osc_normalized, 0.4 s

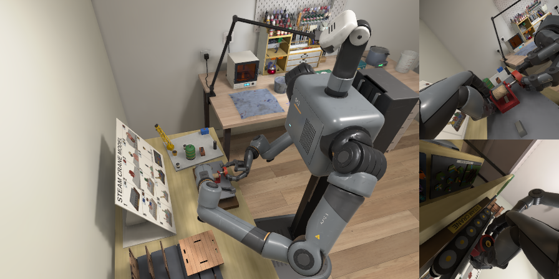R 361 -91 87, 99 11 -2, -11 99 -11, 37, tips 16 18 123, 26 72 124, 6 72 124, -13 42 57. L 458 -68 89, 0 -42 -91, -10 90 -42, 4, tips 17 -36 124, 24 -57 125, 6 -56 125, -13 -57 121. Base. Camera 525 620 948, -9 -73 -68, -99 13 -1

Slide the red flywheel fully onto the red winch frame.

[0.054, 0.004, 0.000, 0.000, 0.000, 0.000, 0.53, 0.000, 0.000, 0.000, 0.000, 0.000, 0.000, 0.000, 0.000, 0.000, 0.000, 0.000, 0.000, 0.000, 0.000, 0.000, 0.000, 0.000, 0.000, 0.92, 0.000, 0.000, 0.000, 0.000, 0.000, 0.000, 0.000, 0.000, 0.000, 0.000, 0.000, 0.000, 0.000, 0.000, 0.000]
